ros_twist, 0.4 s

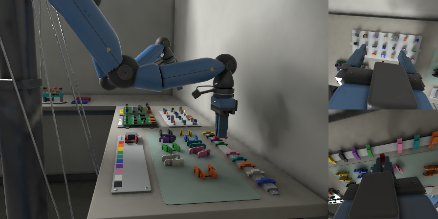R 593 -117 60, 1 0 -100, 11 -99 0, 12. L 493 391 181, 39 16 -91, 3 -99 -16, 94. Base. Camera 368 -916 278, 4 98 -17, 100 -4 2

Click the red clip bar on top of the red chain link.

right_twist: {linear: {x: -0.254, y: 0.061, z: 0.014}, angular: {x: 0.00, y: 0.00, z: 0.00}}
right_gripper: {position: 0.000}
left_twist: {linear: {x: 0.000, y: 0.000, z: 0.000}, angular: {x: 0.00, y: 0.00, z: 0.00}}
left_gripper: {position: 0.094}
cmd_vel: {linear: {x: 0.000, y: 0.000}, angular: {z: 0.000}}
